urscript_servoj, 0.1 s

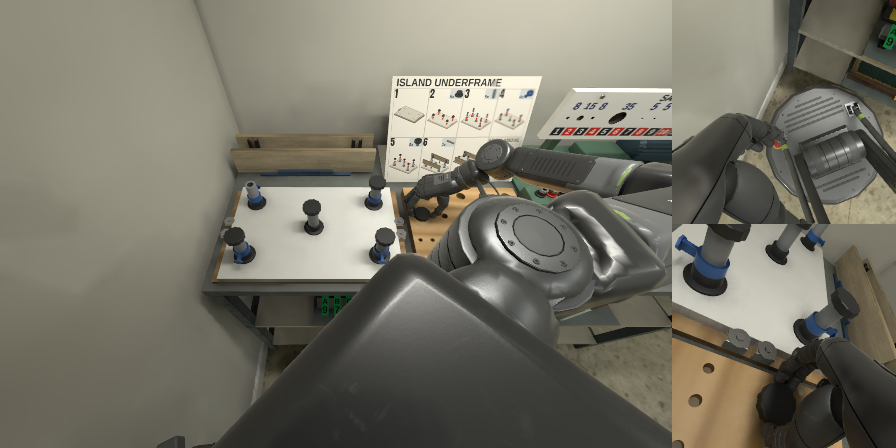R joints 94 126 -120 106 119 -44 -71, 170 -537 866, 0 0 -100, 87 49 0, 40, tips 15 17 124, 24 73 125, 6 73 125, -10 41 66, -21 40 59. L joints -34 10 -4 140 22 -102 28, 101 145 789, -61 -35 -71, -75 -2 66, 96, tips 15 12 123, 21 -106 124, 4 -106 125, -13 -107 122, -28 -104 102. Torso joints 336. Base. Head -46 54. Camera 44 -55 1417, 40 -42 -81, -72 -69 1
servoj([1.6328, 2.1951, -2.0908, 1.8439, 2.0811, -0.7681, -1.2393]) # right
rq_move(149) # right
set_thumb([0.015, 0.017, 0.124]) # right
set_index([0.024, 0.073, 0.125]) # right
set_middle([0.006, 0.073, 0.125]) # right
set_ring([-0.010, 0.041, 0.066]) # right
set_little([-0.021, 0.040, 0.059]) # right
servoj([-0.5980, 0.1790, -0.0690, 2.4353, 0.3909, -1.7809, 0.4968]) # left
rq_move(0) # left
set_thumb([0.015, 0.012, 0.123]) # left
set_index([0.021, -0.106, 0.124]) # left
set_middle([0.004, -0.106, 0.125]) # left
set_ring([-0.013, -0.107, 0.122]) # left
set_little([-0.028, -0.104, 0.102]) # left
set_torso([0.336])
set_base([0.000, 0.000, 0.0000])
set_head([-0.8031, 0.9419])

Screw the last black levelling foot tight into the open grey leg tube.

servoj([1.5969, 2.2159, -2.0123, 1.8758, 2.0780, -0.8054, -1.2028]) # right
rq_move(193) # right
set_thumb([0.017, 0.037, 0.120]) # right
set_index([0.023, 0.065, 0.124]) # right
set_middle([0.006, 0.065, 0.122]) # right
set_ring([-0.010, 0.041, 0.063]) # right
set_little([-0.021, 0.040, 0.057]) # right
set_base([0.000, 0.000, 0.0001])
set_head([-0.8007, 0.9393])
